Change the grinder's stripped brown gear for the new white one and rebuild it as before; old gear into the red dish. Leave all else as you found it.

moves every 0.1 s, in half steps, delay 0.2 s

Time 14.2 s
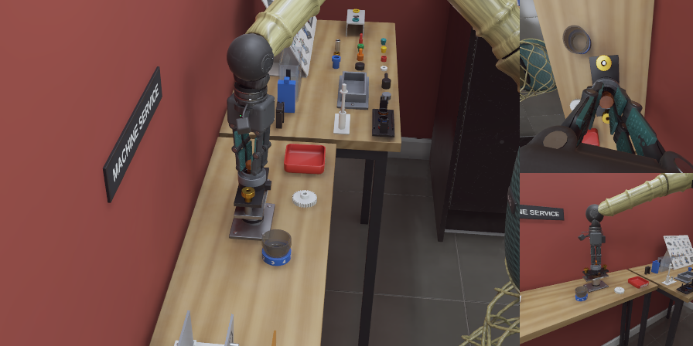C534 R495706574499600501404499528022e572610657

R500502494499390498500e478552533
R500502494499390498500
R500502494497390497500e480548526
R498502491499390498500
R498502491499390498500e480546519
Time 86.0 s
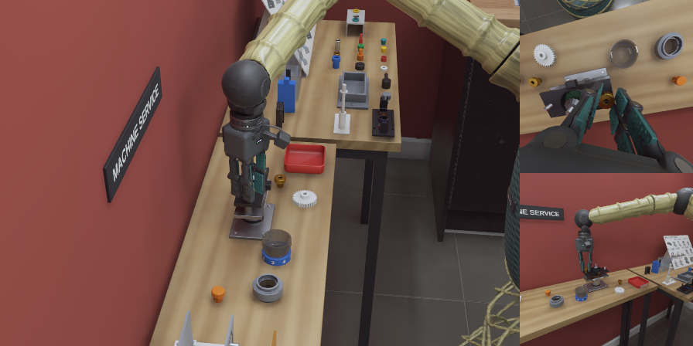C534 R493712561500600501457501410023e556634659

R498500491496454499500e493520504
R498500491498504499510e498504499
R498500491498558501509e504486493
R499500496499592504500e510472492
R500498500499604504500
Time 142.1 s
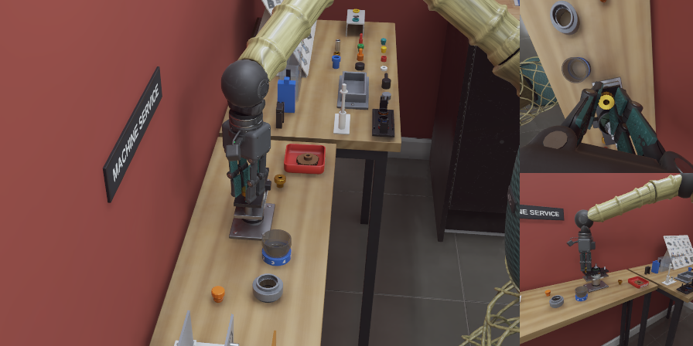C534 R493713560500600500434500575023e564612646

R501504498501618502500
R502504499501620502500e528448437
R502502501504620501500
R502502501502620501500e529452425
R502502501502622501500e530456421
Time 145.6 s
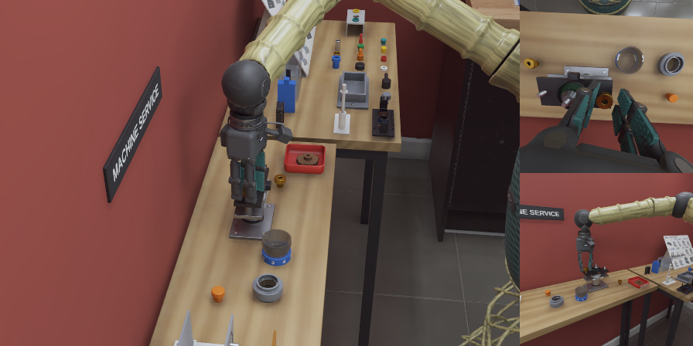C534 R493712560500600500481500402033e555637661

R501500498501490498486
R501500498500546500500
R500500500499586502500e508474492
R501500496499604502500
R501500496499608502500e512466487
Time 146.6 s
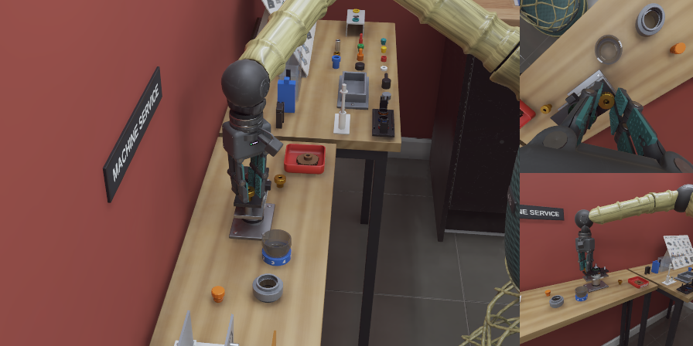C534 R493712561500600500404500471024e559626656

R501500498499610502500e518456474
R501500498501612502500e519456470
R501500498501614502500
R501500498501614502500e522450458
R502500499501614502500
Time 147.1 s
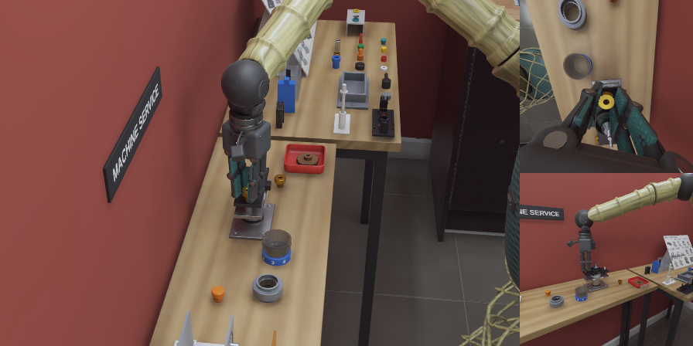C534 R493712560500600500426500567024e564614648

R502500499501616502500e526448451
R502500499502618501500
R502500501502618501500e528450437
R502500501502620501500
R502500501502620501500e531452426
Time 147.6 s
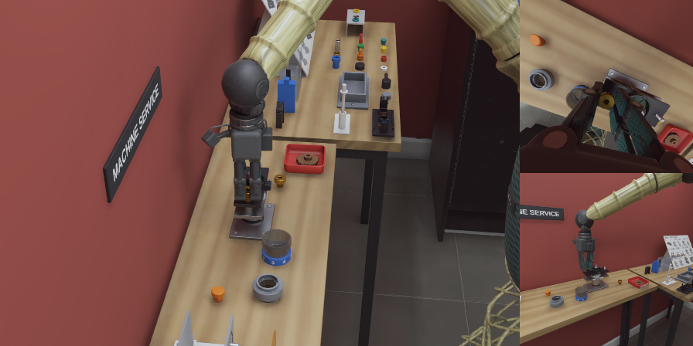C534 R493713560500600499524501597024e570601635

R502500501502620501500
R502500501502620501500e533458416
R502498501504622501500e535462412
R501498502504618501500
R501498502504580501500
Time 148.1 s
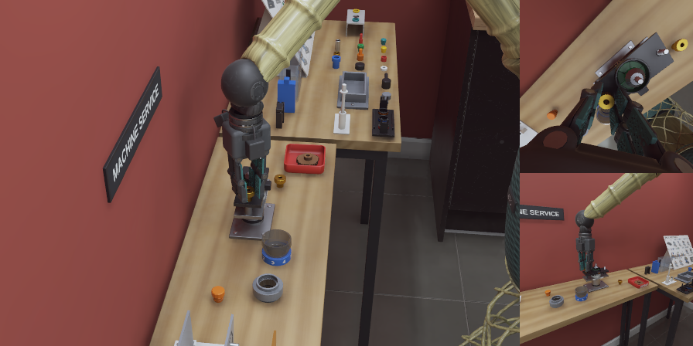C534 R493713560500600499598500520024e578590614

R499498502502532501500
R499498502502506501500
hold
R500500500500500500500
hold
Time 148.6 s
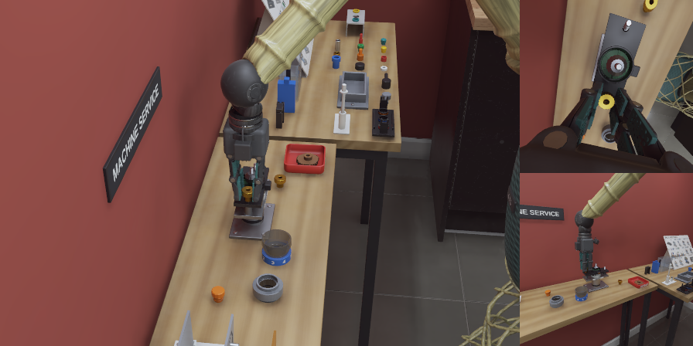C534 R493713560500600500599500484024e581587605

hold
hold
R500500500500490500510
R500500500500448500509
R501498502500406500500e476520572
R501498502500384500500
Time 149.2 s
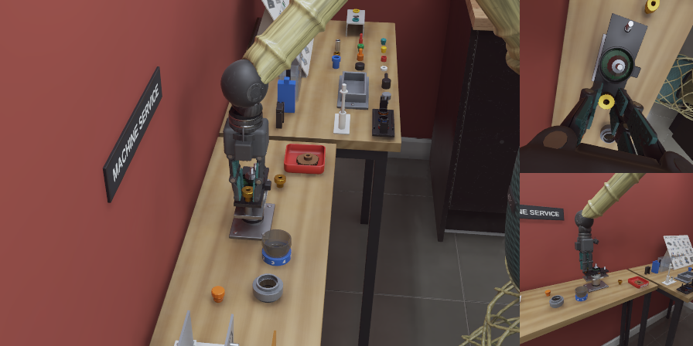C534 R493713560500600500600500500033e580588608

R500500500499380498500e465540588
R499500496499380498500
R499500498501380498500e466548578
R502500499501380498500
R502500499499380498500e469552566
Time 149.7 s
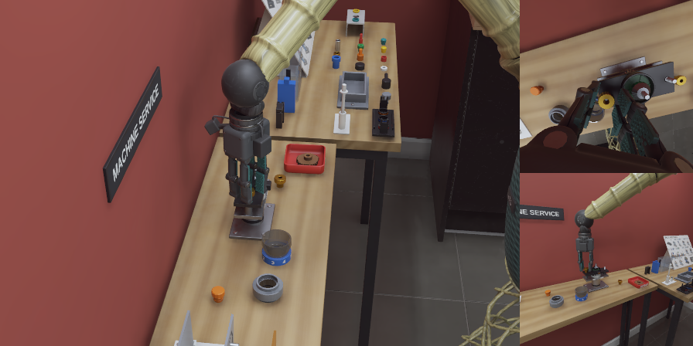C534 R493712560500600500545500589033e572598630

R501500498499382498500
R498500499501386498500e473552553
R501500498501386498500
R501502498499386498500e475552545
R501500498499388498500
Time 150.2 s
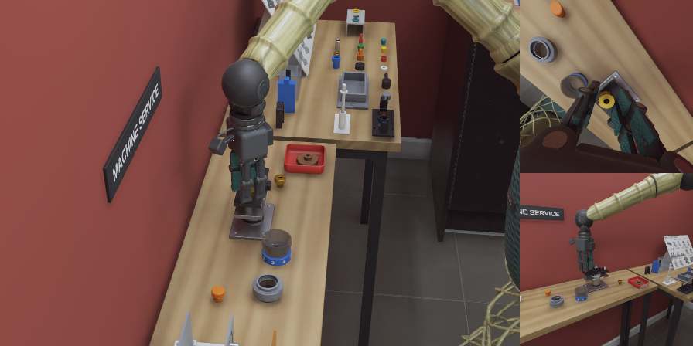C534 R493712560500600501441500581033e565612646

R500500500499390498500e480546534
R501500498500390500500e481548532
R501500498500390500500
R501500498501392498500e483542522
R501500498501392498500
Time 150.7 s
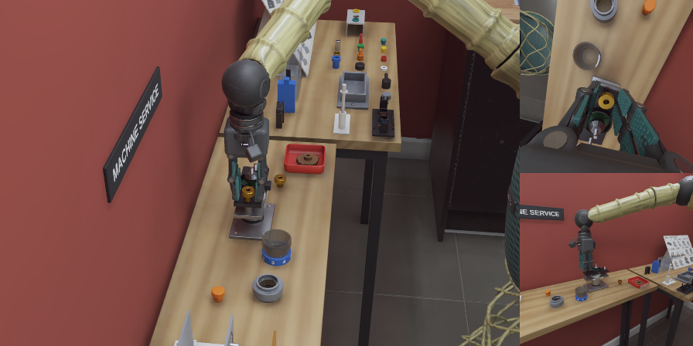C534 R493712560500600500400500491033e560624655

R501500498499390498500e486542521
R501500498499390498500
R500500500501392498500e487540517
R501498498500394500500
R501500498501396498500e488536513
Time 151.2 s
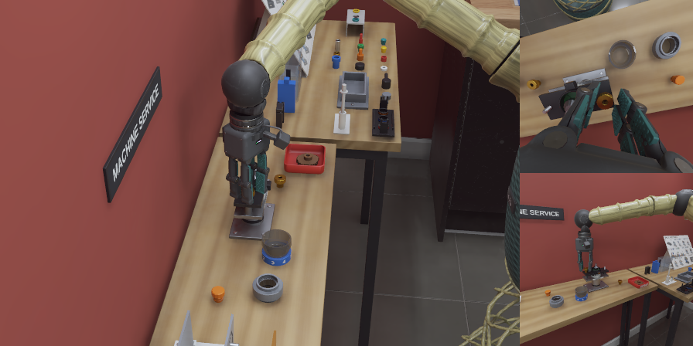C534 R493712560500600500455500411033e556635660

R501500498501426498500
R500502500500470500487
R502500501500524500500
R502500501499572502500e508478494
R502498494499600502500
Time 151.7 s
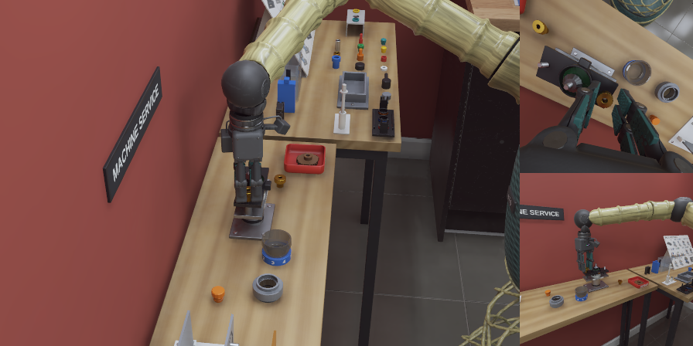C534 R493712561500600501498501400024e555639661

R502498494499608502500e510466486
R501500496499610502495
R501500496499612502500e513462483
R501500496500612500500
R501500496500612500500e515458477
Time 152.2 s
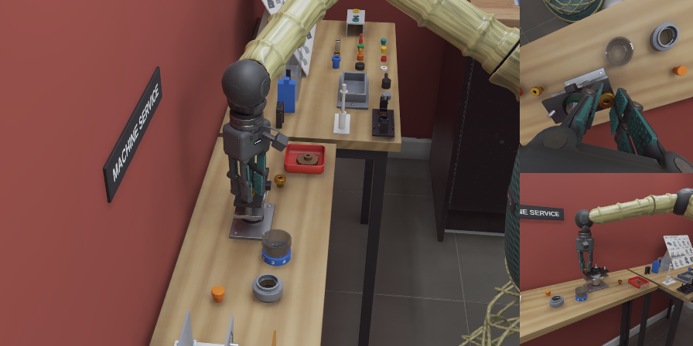C534 R493712561500600500417500445024e558630658

R501500496499612502500e515458475
R501500496501610502500
R501500496501610502500e519454470
R501500496501614502500
R501500496499616502500e520452464
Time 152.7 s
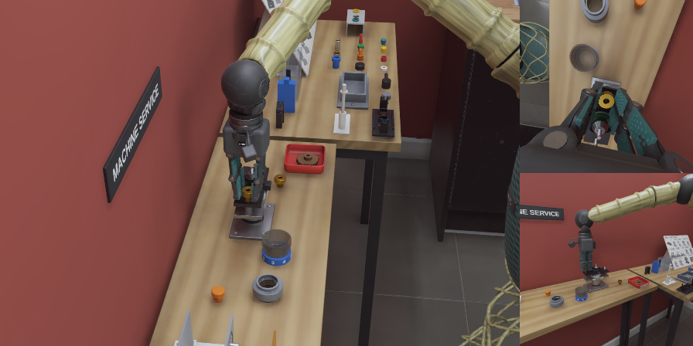C534 R493712561500600500409500542024e562618651

R501500498501616502500
R501500498501616502500e525450455
R501500498501618502500
R501500498501618502500e529448441
R500500500501620502500
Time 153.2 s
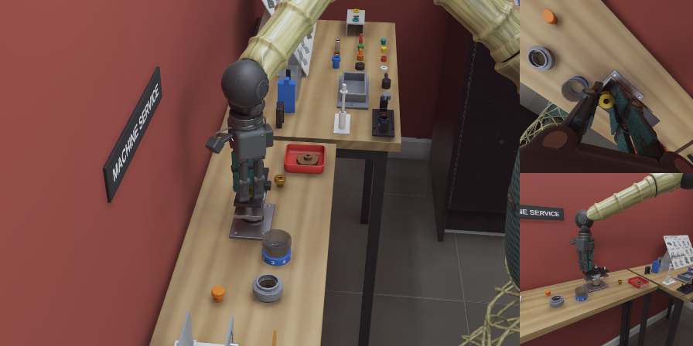C534 R493713560500600500493500600024e568605640

R500500500501620502500e532450430
R500500500503620503500
R499500502504620501500e533456418
R499500502502622501500
R499500502502622501500e535464412
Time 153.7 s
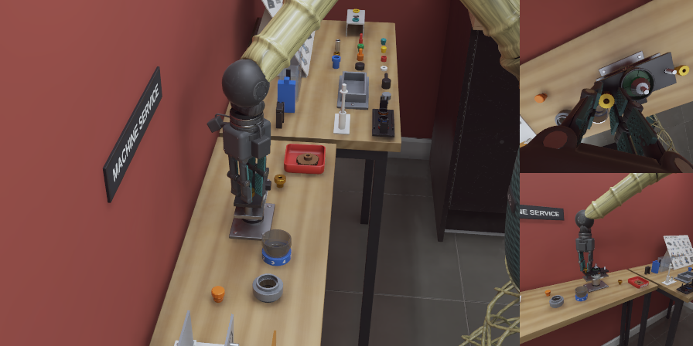C534 R493713560500600499587500550024e576593621

R499498502504598501500
R499498502504550501500
R501498502502490501510
R501498502500432500509e481516555
R501498502500394500500
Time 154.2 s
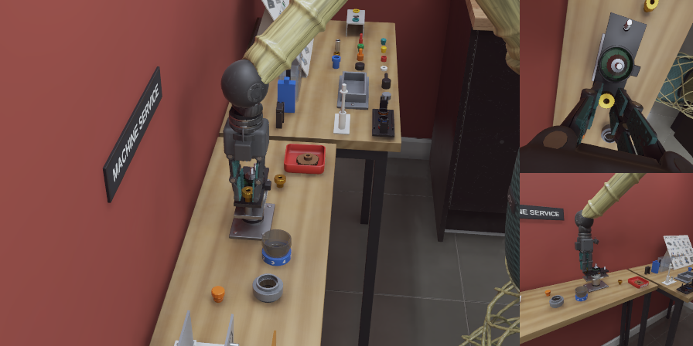C534 R493713560500600500600500491025e581588607

R500500500501380498500e466538586
R499500498501378498500
R499500498501380498500e466548580
R500500500499380498500
R500502500499380498500
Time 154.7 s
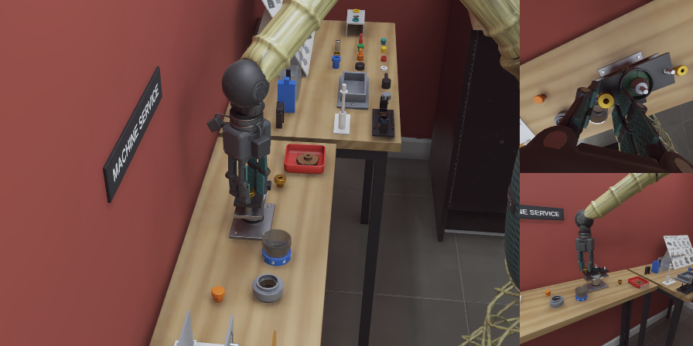C534 R493712560500600500557500582033e573597629

R501500498499382498500e471550560
R501500496501384498500e470554556
R501500498501384498500
R501502498499386498500e476550543
R501500498499386498500
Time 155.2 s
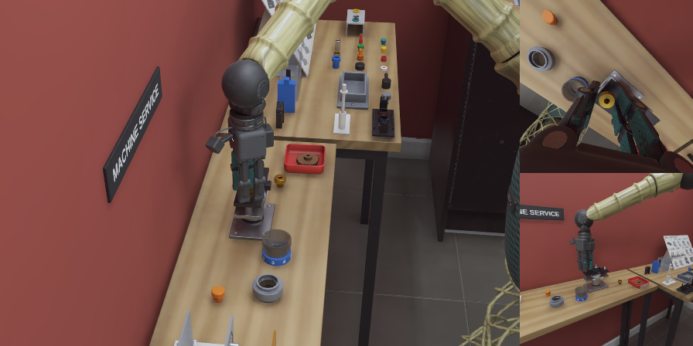C534 R493712560500600501452500588033e565611645

R500500500499388498500e479548538
R501500498500390500500e480548534
R501500498500392500500
R501500498501392498500e485542525
R501498498499390498500
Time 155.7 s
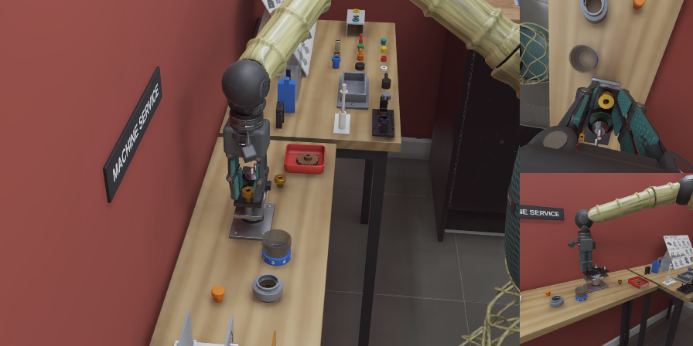C534 R493712560500600500400499503033e560623654

R501500498499390498500e486542521
R501500498501392498500
R501500498501392498500e485540517
R501500498500392500500
R502502501501394498500e489538516
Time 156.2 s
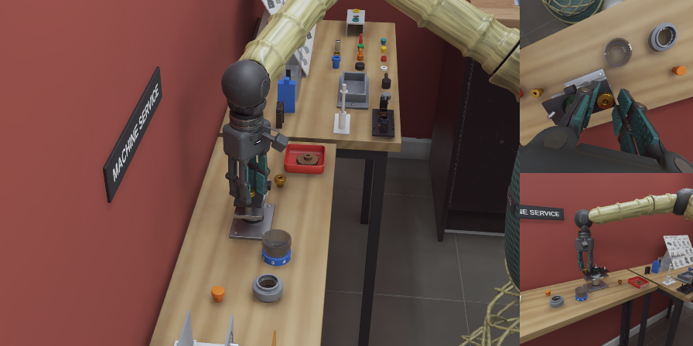C534 R493712560500600500445500417033e556634659

R501500498501404498500
R501500498500442500500
hold
hold
hold
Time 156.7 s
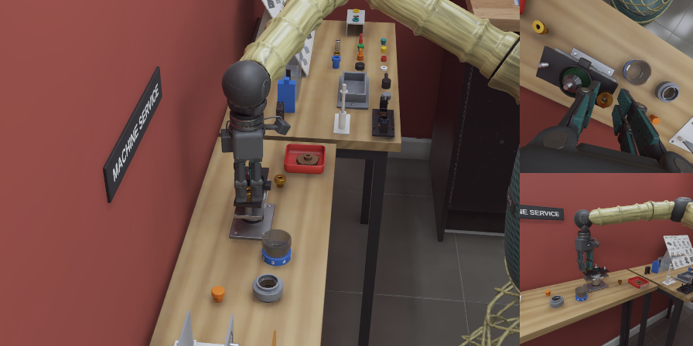C534 R493712560499600500507500400033e554640662

R498500499501508498487
R500500500500544500500e501492496
R500500500499582502500
R501500496499602502500e509470488
R501500496499608502500
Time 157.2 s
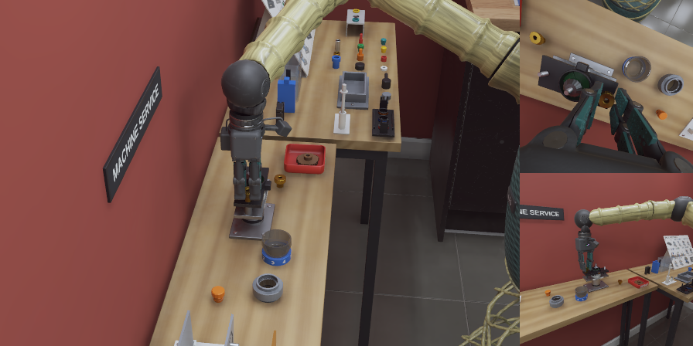C534 R493712561500600500476500403024e555637661

R501500496499608502495e512464485
R501500496499608502500
R501500496499610502500e512462480
R501500496499610502500
R501500496499610502500e515458475
